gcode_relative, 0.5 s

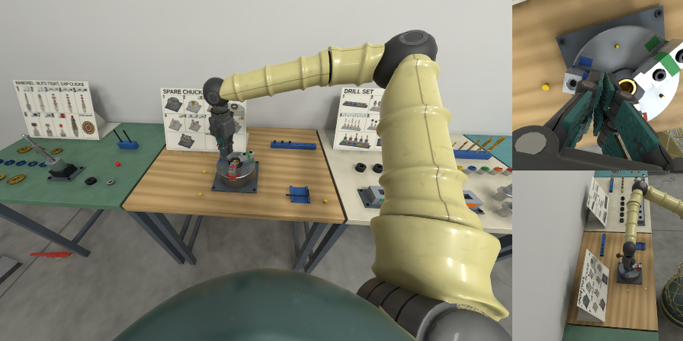R 696 -47 988, 0 -1 -100, -77 -64 0, 3. Base. Head -15 45. Camera 129 -22 1426, 68 -18 -71, -26 -97 0

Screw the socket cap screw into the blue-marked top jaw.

G91 G1 X0.4 Y0.1 Z-0.4 A0.1 B-0.1 C56.0 S17.8
